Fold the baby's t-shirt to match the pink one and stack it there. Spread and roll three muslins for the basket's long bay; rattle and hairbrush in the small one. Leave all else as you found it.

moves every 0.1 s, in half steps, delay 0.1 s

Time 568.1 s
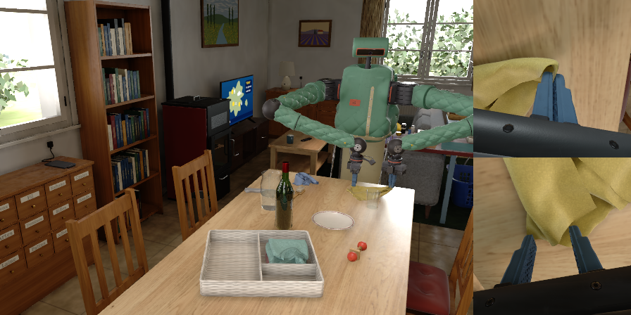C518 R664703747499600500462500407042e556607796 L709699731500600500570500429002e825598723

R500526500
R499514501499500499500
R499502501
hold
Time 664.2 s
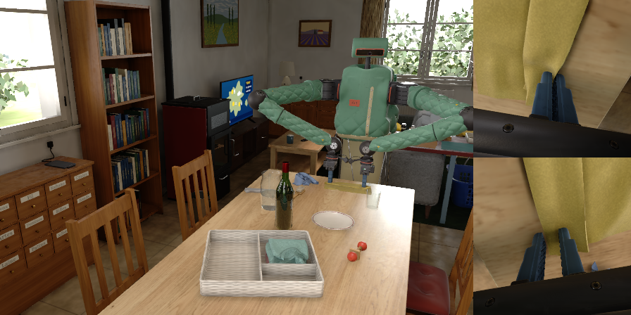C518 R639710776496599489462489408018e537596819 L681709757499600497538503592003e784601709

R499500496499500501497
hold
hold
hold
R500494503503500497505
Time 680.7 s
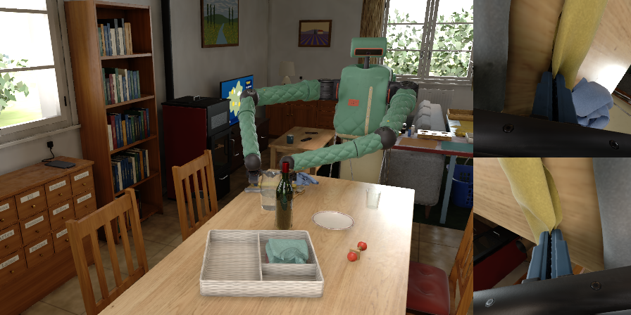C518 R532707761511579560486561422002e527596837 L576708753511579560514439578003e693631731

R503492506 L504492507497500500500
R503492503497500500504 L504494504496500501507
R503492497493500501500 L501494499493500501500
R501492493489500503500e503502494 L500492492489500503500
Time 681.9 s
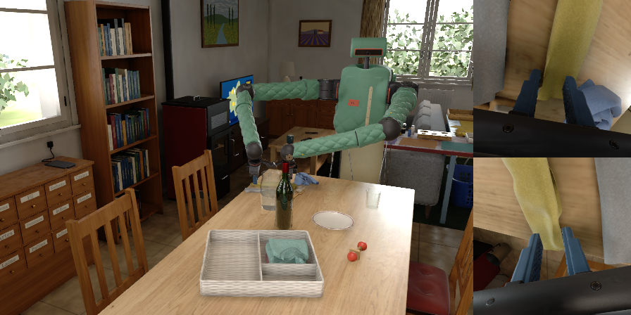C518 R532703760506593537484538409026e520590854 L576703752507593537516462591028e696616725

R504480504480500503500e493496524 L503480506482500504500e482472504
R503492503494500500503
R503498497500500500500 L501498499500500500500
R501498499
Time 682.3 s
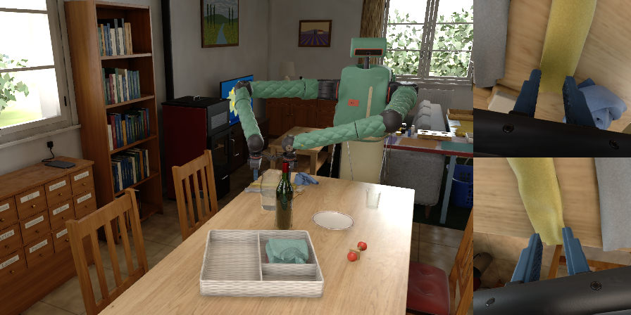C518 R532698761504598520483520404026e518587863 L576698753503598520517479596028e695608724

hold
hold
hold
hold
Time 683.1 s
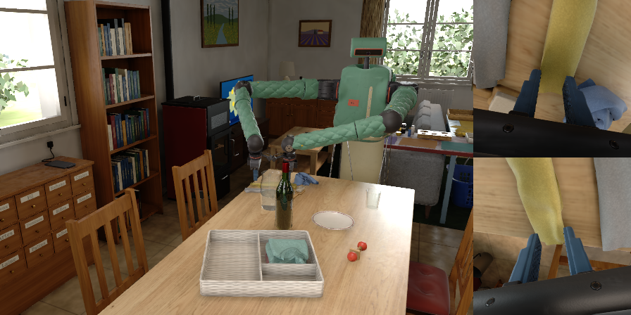C518 R532698761504598520483521404029e518587863 L576698753503598521517479596028e695608724

R504496501
R503496500
hold
hold
hold
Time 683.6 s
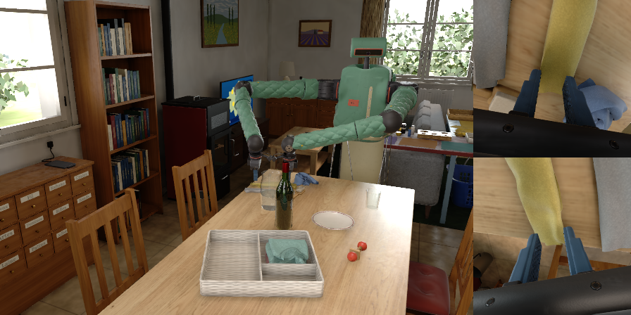C518 R532698760504598520483521404029e518588863 L576698753503598521517479596028e695608724

R507488504499502501500 L508490503497502500500
R514478508497504500500 L517480503497504500500
R527464516496506501500 L531466506496506501500
R540454520494508503503 L544458507494508503503
R549454524492510503500 L554458509492510503500
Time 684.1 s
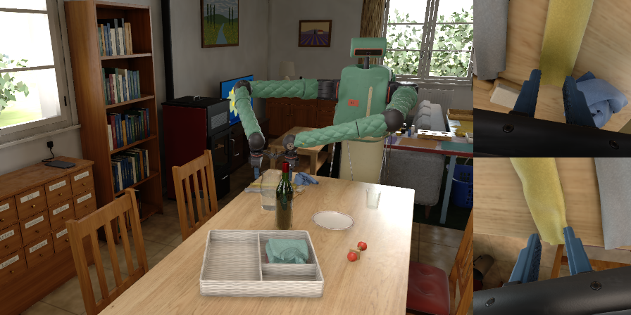C518 R535695762504598518481519404029e517586866 L579695753504598519520481596028e698605722

R554462525492510503500e497490520 L558462510492510503504
R561472527493512501500 L562470514493510501500
R564476527493512501500 L564476513493512501500e535476484
R565482528492510503500 L568482514493512501500e534478486
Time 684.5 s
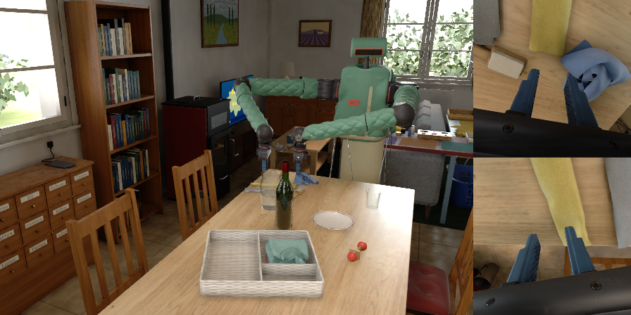C518 R544688766503599513474513404032e516583874 L589688755502599513526487596032e708597717

R568484528492510503503 L569482516492510503500e538478484
R571492531493510501500 L571488514492510503500e541486484
R569494530493510501500 L569490510493510501503e542490486
R565492525492510503500 L566492504493510501500e541486487
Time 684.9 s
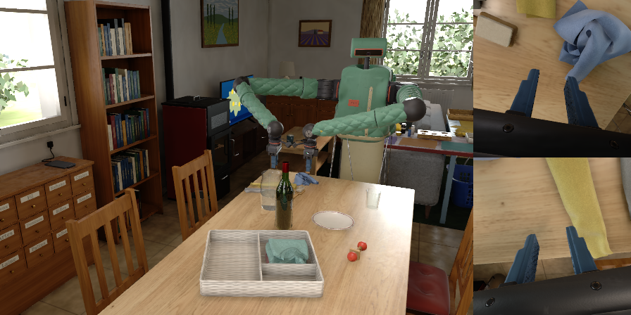C518 R560685773501600506465506407035e516583880 L606685758501600506535494593032e718591713

R559498525493510501500 L564500504493510501500
R547498518494508500500 L548498500494508500500
R530498513497504500500 L531498500497504500500
hold
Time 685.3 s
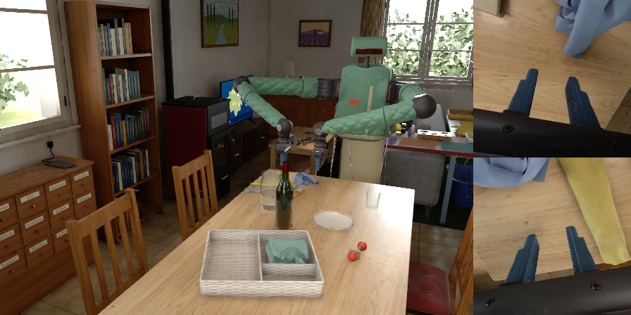C518 R572684778500600500458500409035e515583881 L618684759500600501542500591035e727587710

R506498503 L506498500
hold
hold
R510496510500502500500 L504500504499502501500
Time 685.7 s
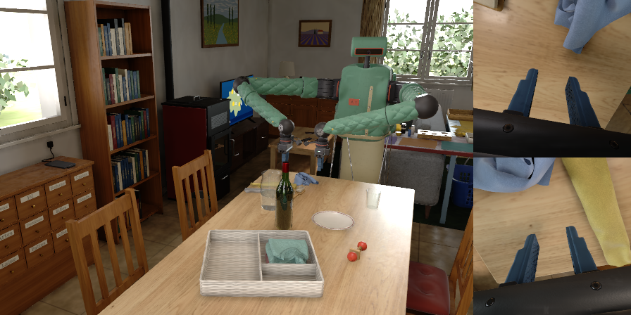C518 R574684779500600500458500409035e515583881 L620684759500600500542500591035e729587710

R518498521499506501500 L507506507499504501500
R533502535499508501500 L511514511500506500500
R545506548499510501500 L513520516500508500500
R552510550499512501500 L513524518499510501500
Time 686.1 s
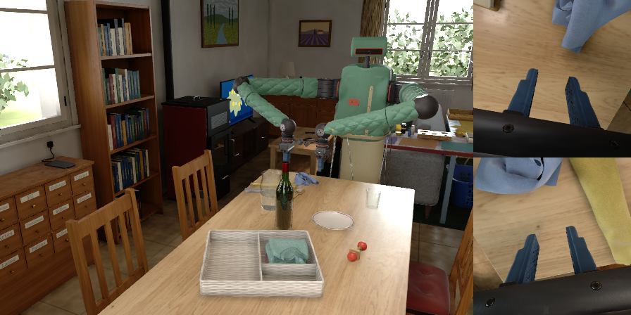C518 R577685783500600499455499411035e515584883 L621686760500600500544500590035e729588710

R555512544499514501503 L513524518499510501500
R559518540500514500500e500512483 L511526517499510501500
R562520534500514500500e501510470 L508526517499510501500e486516503
R562524525499512501500e501516462 L508526517499510501500
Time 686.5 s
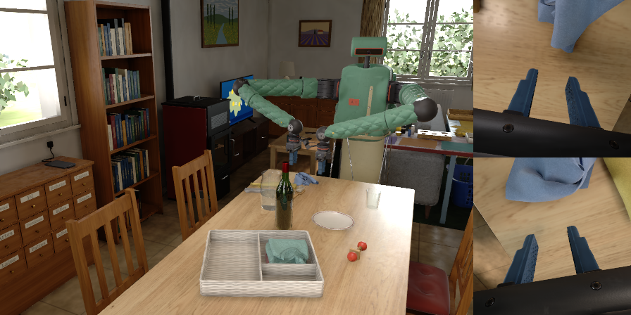C518 R587687791499600498447498415037e515587884 L623691763499600499550501587035e728592710

R564532521499512501500e504520448 L508524517497510500500
R555542518500514500500 L507526516500510500500
R544544513500512500500 L504526516500510500500
R530538507497508500500 L506520511
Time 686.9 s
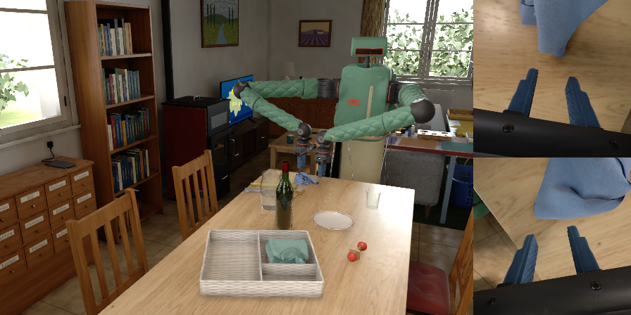C518 R600694796498600498439497421038e516591875 L624697766499600498557502582035e726593711

R517524503497506500500 L503510508499504501500
R508512503 L503502506
R504502501
hold
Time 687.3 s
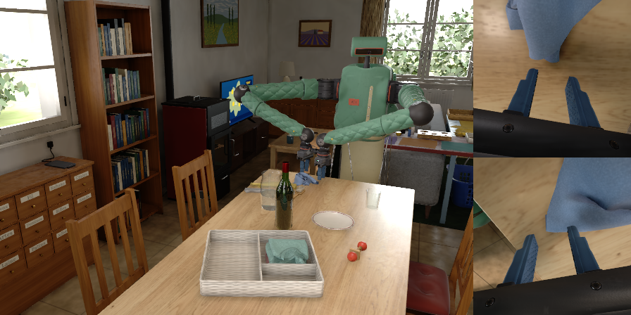C518 R605702798498600497434496425038e517595871 L624702768498600498560503580035e725596711

hold
R504506499500494500500 L499506504500488500497
R506516497500488500500 L494514506500478500500
R506522497500486500500 L493520507500472500500
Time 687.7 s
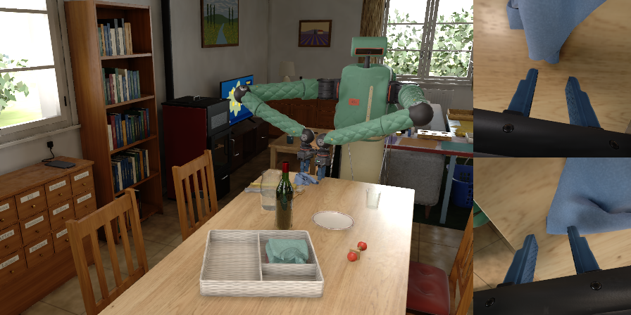C518 R605703797498600497437496423038e517596870 L624703769499600498555503583035e725597711

R504520499500488500500e504502479 L493520507500474500496
R504518499500492500500e504506482 L496522507500484500500
R504516499e503508486 L499520504
R503514500e503508489 L500516503
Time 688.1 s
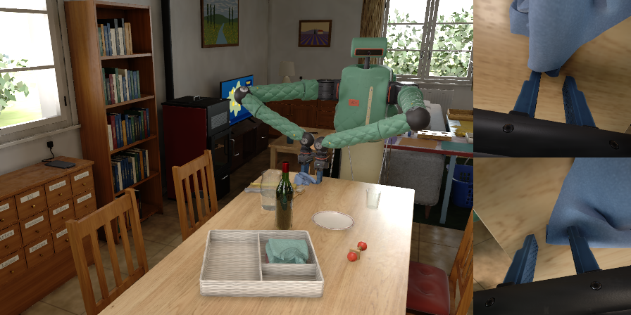C518 R606708797498600497443497418038e517597867 L622708770499600498543502590028e722602712

R501510501 L501512501
R501504501 L501506501
hold
hold
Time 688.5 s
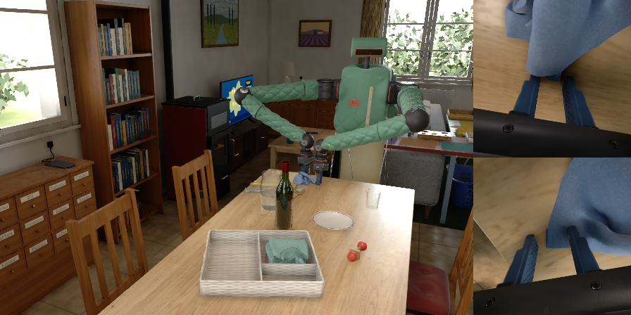C518 R606710797498600497443497418038e518598866 L622710770499600498543502590028e722604713

R503498500499500501494 L503498500499500501496
hold
hold
R501498501
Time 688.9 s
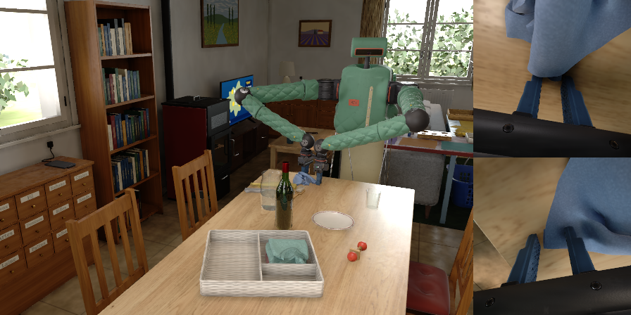C518 R606710797498600496443496418032e518598866 L622710770499600497543503590024e722604713

R500498500501500501495 L503496500500500500496
hold
R503498500500500500500
hold
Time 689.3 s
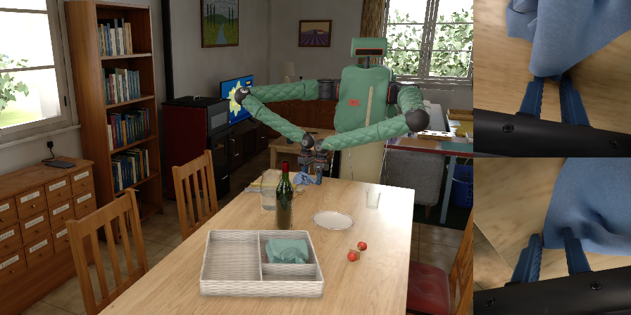C518 R605710796497600497443496418027e518598865 L622710770499600497543503590020e722604712

R501498501
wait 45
R503498500500500500495 L501498501500500500496
hold
hold
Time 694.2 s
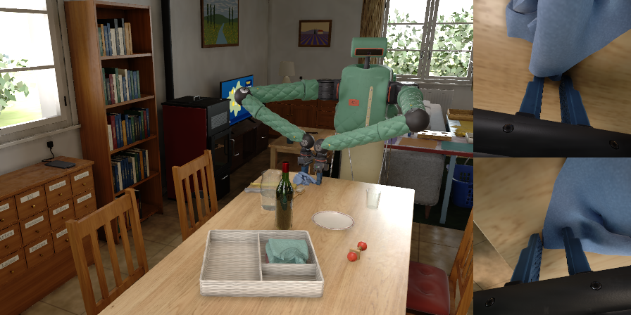C518 R605710796498600497443496418024e518598866 L622710770499600497543503590019e722604712

R501498501500500500497
hold
hold
R503498500500500500497 L503496503500500500496
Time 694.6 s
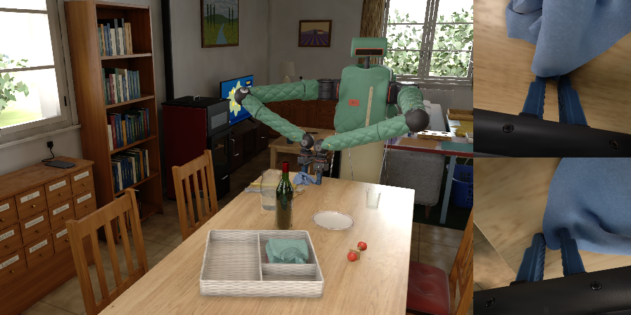C518 R605710796498600497443496418019e518598866 L622710770499600497543503590016e722604713

hold
L503498500
R501498501
hold
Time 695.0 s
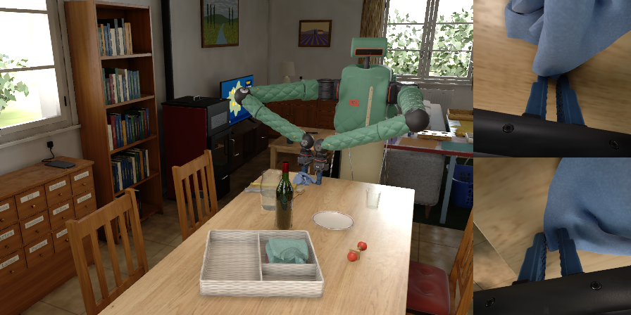C518 R605710796498600497443496418016e518598866 L622710770499600497543503590012e722604712

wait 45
R503498500500500500495 L501496501500500500497
R501498499
R501498499500500500495
R501498501501500501497
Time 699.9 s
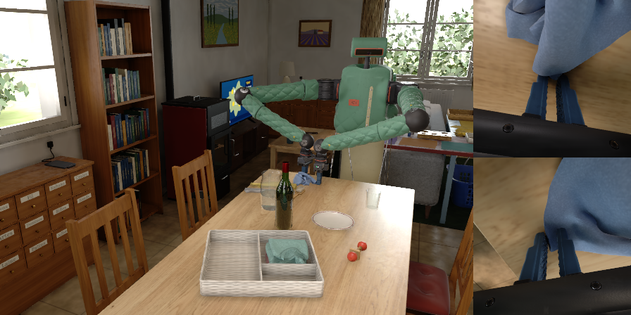C518 R605710796498600497443496418012e518598866 L622710770499600497543503590010e722604713

hold
R501500501500500500500
R501500501500500500497 L501498501500500500497
hold
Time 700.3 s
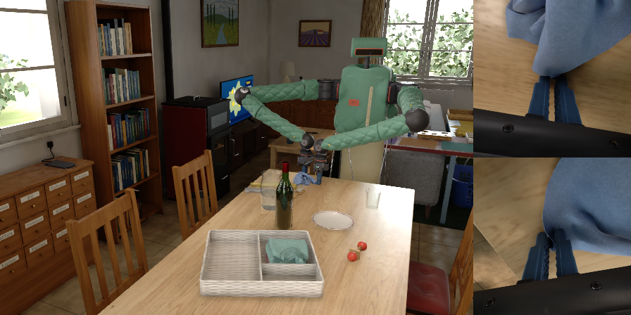C518 R605710796498600497443497418010e518598866 L622710770499600498543503590008e722604713

R503500500 L503498500500500500505
hold
R500500500
L501496501500500500495
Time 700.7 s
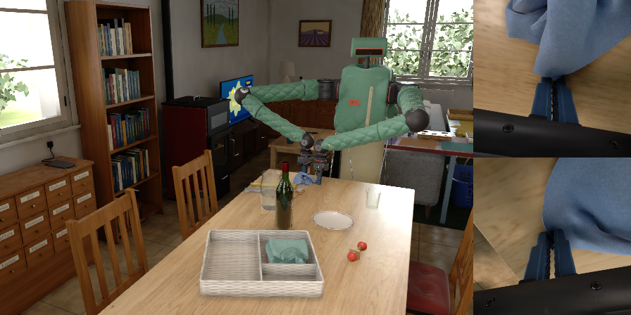C518 R605710796498600497443497418007e518598865 L622710770499600498543503590004e722604713

hold
hold
hold
hold
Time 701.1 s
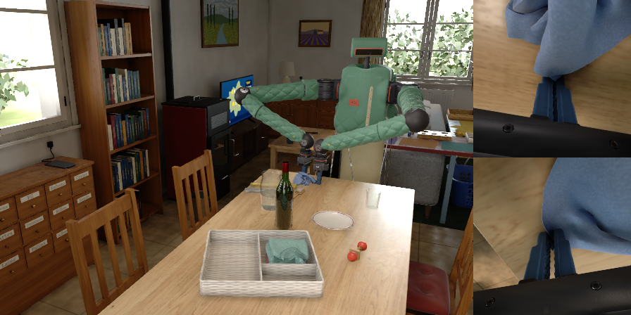C518 R605710796498600497443497418007e518598866 L622710770499600498543502590002e721604713

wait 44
R503500500
R501498501 L504496501
R500488503 L506486500
R500480503 L507478499e501488499
R500484503 L506482500
R501492501500500500495
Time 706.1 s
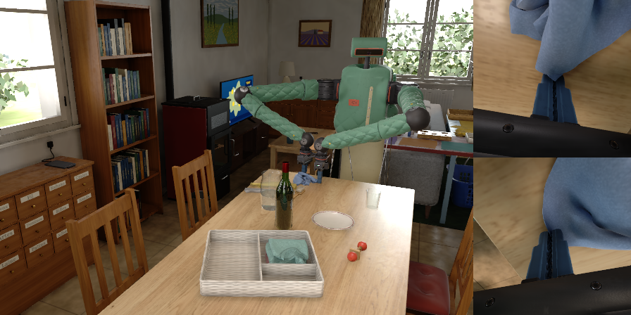C518 R604708796498600497443497418003e517597867 L622708770499600498543503590002e722602712

hold
L503498500
hold
hold
hold
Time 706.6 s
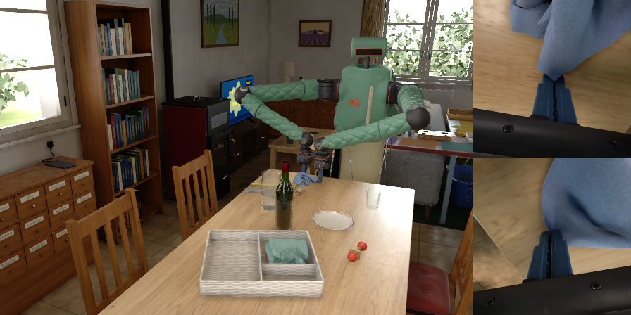C518 R604707796498600497443497418002e517597867 L623708770499600498543502590002e722602712

R501492501 L504492501
R501486501 L506486500
R499476501500498500500 L507476499
R497466500 L510466499501498501500
R496452499500496500500 L514454497
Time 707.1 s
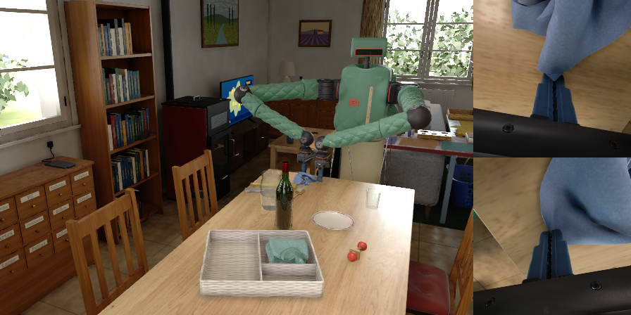C518 R604705796498600497443497418002e517595868 L623705769499600498543502590002e723600712

R496444496500494500500 L520446494
R496438493500494500500e500468508 L523440492e521464493
R497436489501496501500e499466504 L523436492500498500500e523460492
R497436486501496501500e501468499 L524436490
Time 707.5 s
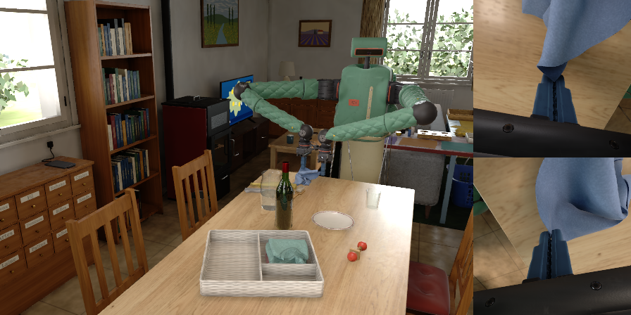C518 R603694795499600497446497416002e516590872 L627694768499600498542502591002e729593710

R500438483501494499500 L527438487
R503436477501494499500 L528438486501498499500
R504438473500494500500 L528440483
R506438472501494501500 L530440482
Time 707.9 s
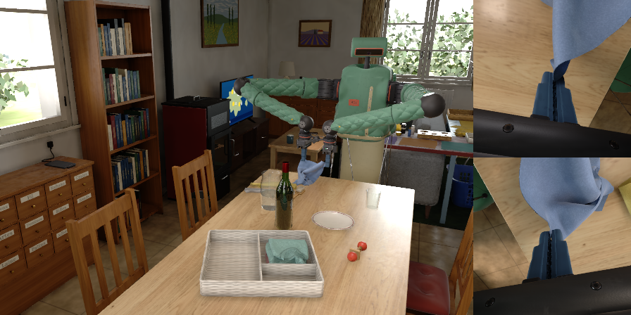C518 R602681791499600498449498414002e516583873 L632681765499600498541502591002e737585709

R507440470501494501500e507470476 L528440480e534466497
R509440469500494500500e507468476 L531440480
R509442469501496499500e507472476 L533442479500498500500
R510442470501496499500e507474476 L531444480
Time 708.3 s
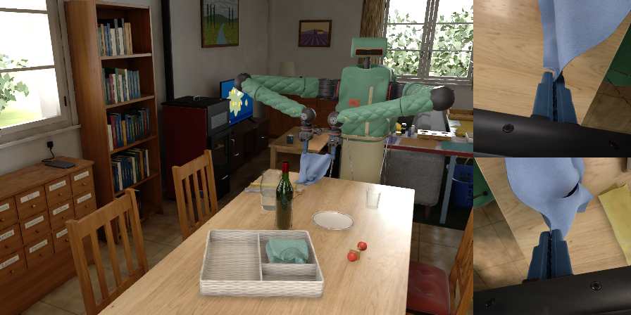C518 R603670785499600498453498412002e518576869 L637670761499600499541502591002e746576708

R511444469500494500500 L530444479501498499500
R511446466500494500500 L530444476
R513446465501494501500 L533444473
R517446463500494500500 L533446473500498500500
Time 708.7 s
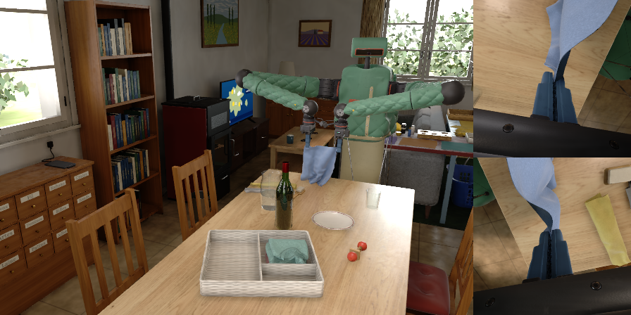C518 R604657777500600499456499410002e519571865 L644657756499600499539501592002e756570708

R520448463500496500500 L533448473
R520450463500496500500e517474458 L533448473e541478504
R518454465500494500500e517474458 L530454476501500499500e537480506
R516462470e516482465 L524460479
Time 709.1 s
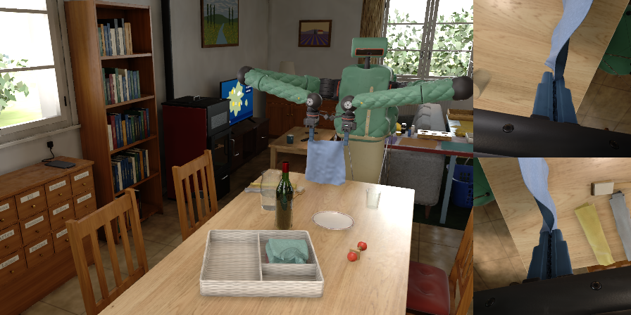C518 R608646769500600499460499409002e522565858 L650646750499600499538501592002e767565709

R511472477500498500500 L520470483500498500500
R508478483500498500500 L516478487
R508486492 L510486493
R506492497
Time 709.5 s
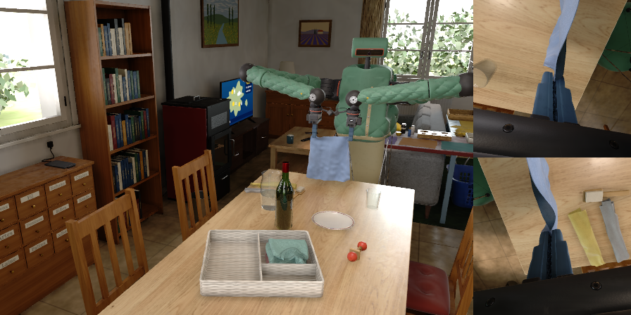C518 R610640763500600500462500408002e524561853 L654640746500600500538500593002e773562710

L503496500
hold
hold
hold
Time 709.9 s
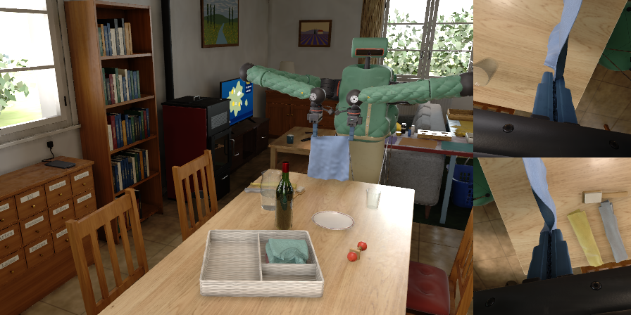C518 R610639763500600499462499407002e525561852 L655639745500600500538500593002e774561710

hold
hold
hold
hold
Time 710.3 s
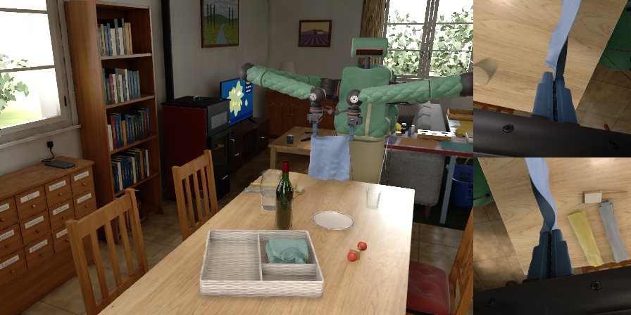C518 R610639763500600499462499407002e525561852 L655639745500600500538500593002e774561710

hold
hold
hold
hold
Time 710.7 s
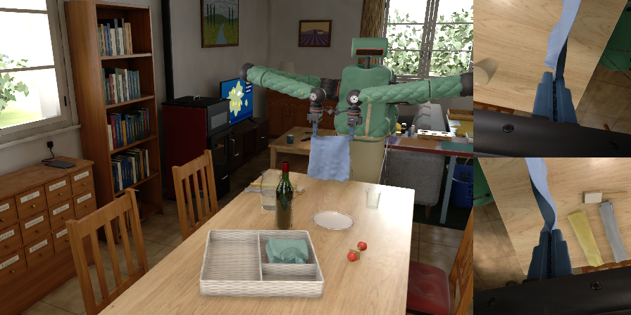C518 R610639763500600499462499407002e525561852 L655639745500600500538500593002e774561710

hold
hold
hold
hold
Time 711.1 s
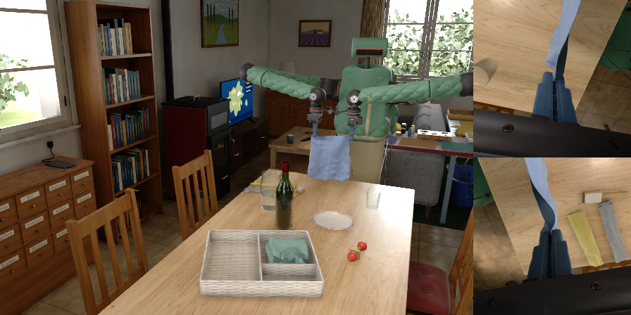C518 R610639763500600499462499407002e525561852 L655639745500600500538500593002e774561710

hold
hold
hold
hold
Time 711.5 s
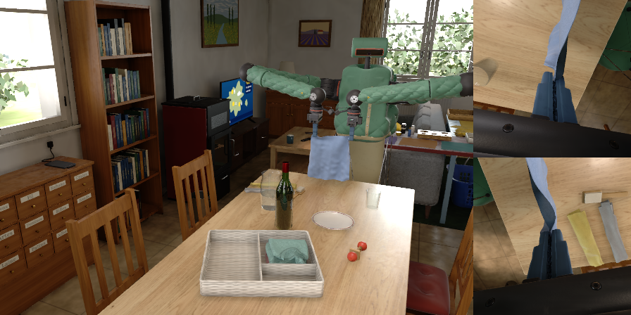C518 R610639763500600499462499407002e525561852 L655639745500600500538500593002e774561710

R506498494 L507498493
R510498482 L513498482
R516498467 L520500466
R521500456 L527500453
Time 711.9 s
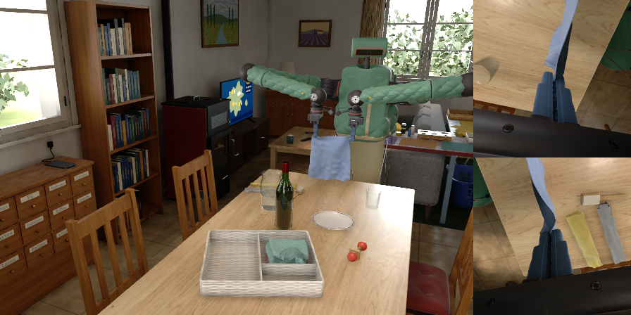C518 R611639760500600500462500408002e525561850 L656639742500600500538500593002e776562711

R524500448 L533500445e534512503
R525500449 L531500443e534510503
R523500449 L530498445e531512503
R523500449 L530500448e528516503
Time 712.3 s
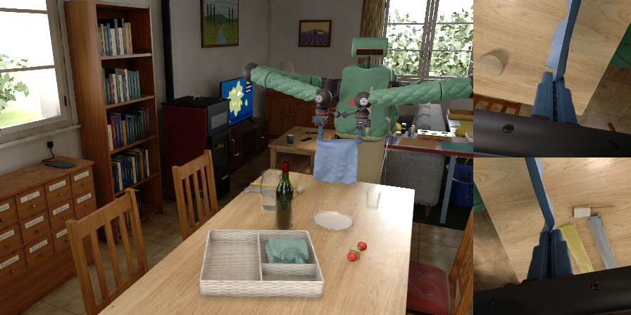C518 R615640750500600500462500407002e530560840 L661640732500600500538500593002e784563711

R523498449 L530500445e527512504
R521500451 L531500446e525518503
R520500449500500500500 L530498445e525516503
R520500452 L527500451e518516501
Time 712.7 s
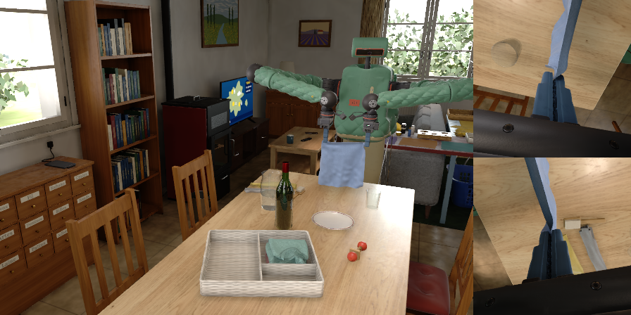C518 R620640739500600500462500407002e535560829 L667641720500600500538500593002e792565713

R516500465 L521500462e513510501
R510498479 L514498477
R503502494 L506502494
R499510504 L501508504
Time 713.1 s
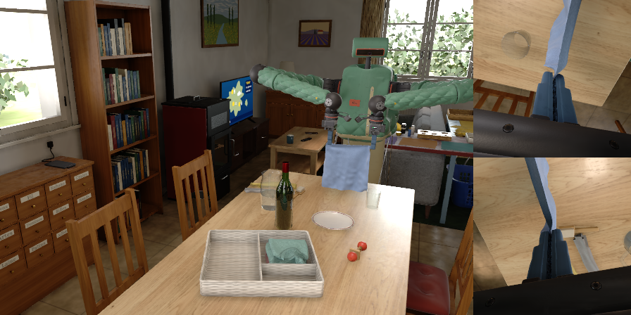C518 R624641730500600500462500408002e539560822 L672641710499600500538500593002e797567714

R500522511e503514489 L501522510
R503534514e503516489 L504534513
R507546521 L508546520
R511552531 L513552530
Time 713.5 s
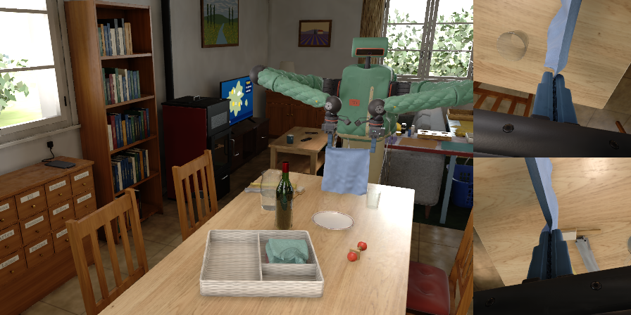C518 R624647732500600500462500407002e539561821 L673647712500600500538500593002e797569713

R516550541 L517550542
R520550554 L520550554
R521550561e496526499 L521548558e501524496
R521548561 L523548559e500522497
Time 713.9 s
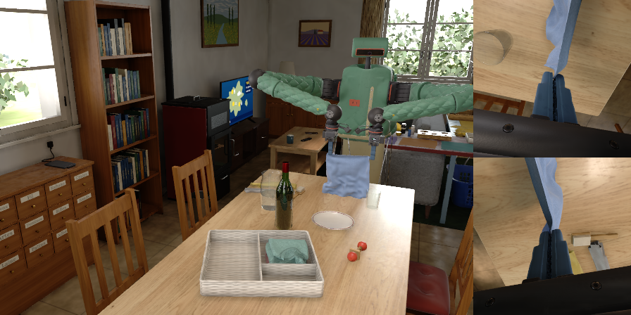C518 R627657739500600500462500407002e537567822 L676658720500600500538500593002e799575713

R521548558499500501500 L524548558497500500500
R520550554496500501500 L523550554496500501500
R520550554494500503500 L521550552496500501500
R520552554494500503500 L521550552493500501500
